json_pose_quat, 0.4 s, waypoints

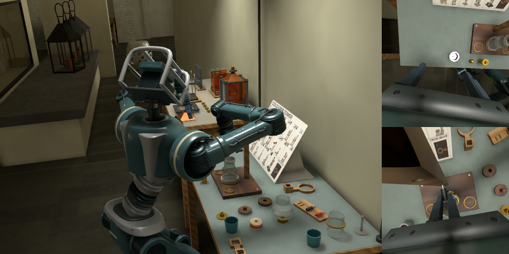R 399 -53 174, 29 -16 -94, -46 -89 0, 12. L 400 277 269, 20 -15 -97, -61 -79 0, 92. Base. Camera -712 -1252 897, 55 76 -35, 79 -61 -7
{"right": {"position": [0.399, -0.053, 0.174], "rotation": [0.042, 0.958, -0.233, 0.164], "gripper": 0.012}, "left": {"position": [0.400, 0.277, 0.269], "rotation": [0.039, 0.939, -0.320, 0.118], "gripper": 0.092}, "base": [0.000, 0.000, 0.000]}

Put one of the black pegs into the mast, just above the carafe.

{"right": {"position": [0.408, -0.058, 0.174], "rotation": [0.042, 0.958, -0.231, 0.166], "gripper": 0.000}}
